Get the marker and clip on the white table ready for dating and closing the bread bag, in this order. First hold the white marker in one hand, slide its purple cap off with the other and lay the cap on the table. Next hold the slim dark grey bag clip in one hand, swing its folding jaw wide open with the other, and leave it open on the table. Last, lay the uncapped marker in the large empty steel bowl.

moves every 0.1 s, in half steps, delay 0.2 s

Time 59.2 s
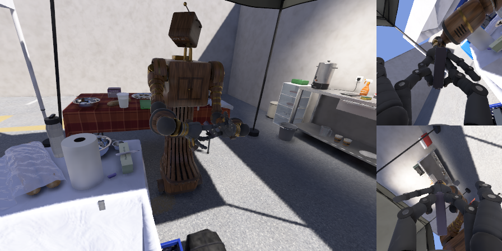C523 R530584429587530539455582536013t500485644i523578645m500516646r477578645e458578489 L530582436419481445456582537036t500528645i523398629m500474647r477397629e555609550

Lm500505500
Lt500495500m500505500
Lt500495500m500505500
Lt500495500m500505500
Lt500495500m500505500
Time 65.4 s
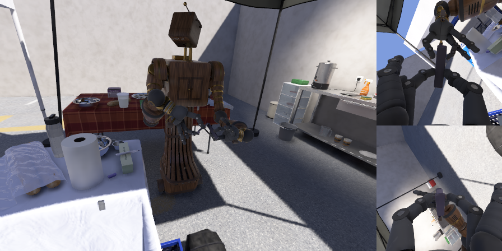C523 R513577427585552490455582536029t500476645i523602629m500523646r477602629e443597500 L532584434415475453456582537012t500517643i523422646m500487645r477423645e561603544

R500498497512478489500 L502502493495508504500
R500500500508486494500
R500500500505490496500t500503500m500497500 L500500500498502501500
Rt500504500m500496500 L500498500
Rt500504500 L500500500500502500500
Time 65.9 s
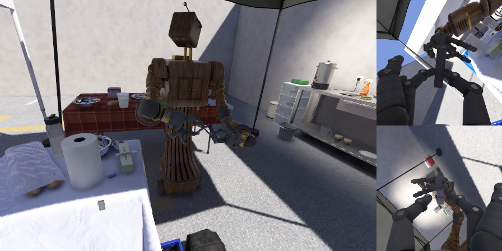C523 R513577426590541517456582536029t500476645i523602629m500523646r477602629e444588493 L533585432413470461455582536012t500517643i523422646m500487645r477423645e563596537

Rt500504500m500496500
Rt500504500m500496500
Rt500504500
Rt500504500m500501500
Rt500502500
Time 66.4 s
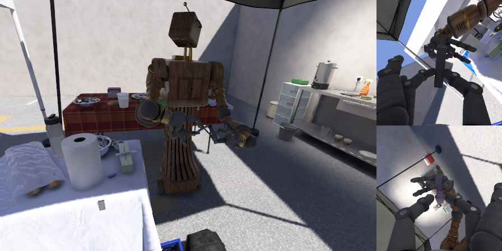C523 R513577426590540519456582536020t500481645i523602629m500518646r477602629e444587492 L533585432413469463455582537012t500517643i523422646m500487645r477423645e564595536

Rt500508497i500498502m500485495r500498502
Rt500517492i500494505m500469485r500494505
Rt500524487m500461477
Ri500494505m500463478r500494505
Rt500524487i500494505r500494505
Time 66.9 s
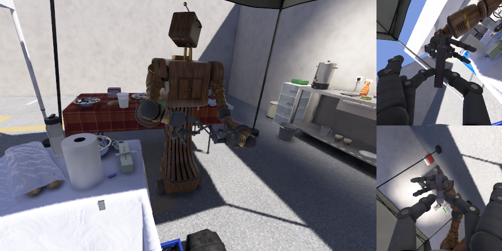C523 R513577426590540519456582536015t500484644i523601631m500516646r477601631e444587492 L533585432413469462455582537012t500517643i523422646m500487645r477423645e564595537

Ri500493505r500493505
Rt500523488i500493505m500463478r500493505
Rr500494504 Lt500482492m500528485
Ri500495503m500463479r500494504 Lt500494498m500510496
Lt500501500m500499500
